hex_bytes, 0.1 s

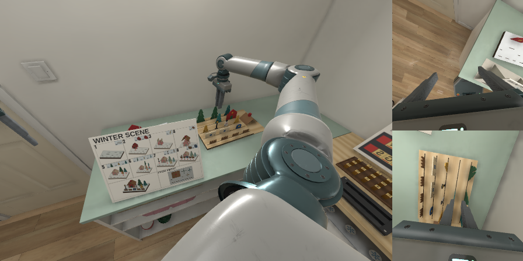R 145 480 725, -1 100 -1, -40 0 92, 22. L -570 325 227, 0 100 -1, 61 1 79, 128. Base. Head -47 44. Camera 634, 0 70 72, 100 0 0

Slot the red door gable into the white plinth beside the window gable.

6E37D9829800800800D45800800800800800800000800800800800800
